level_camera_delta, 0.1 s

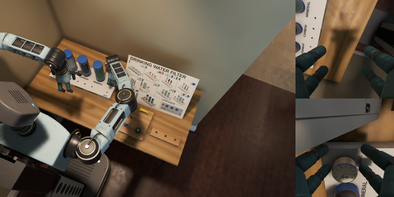R -112 1262 693, 0 100 0, -34 0 -94, 48, tips 19 -32 131, 19 32 131, -19 32 131, -19 -32 131. L -317 1012 528, 0 100 0, -4 0 -100, 56, tips 19 36 130, 19 -36 131, -19 -36 131, -19 36 131. Base. Camera 1322, 7 91 42, 100 -8 0

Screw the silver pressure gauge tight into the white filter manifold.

R500500500500500500499t500502500i500498500m500497500r500502500 L500500500500500500501t500501500i500499500m500500500r500500500 B500500500
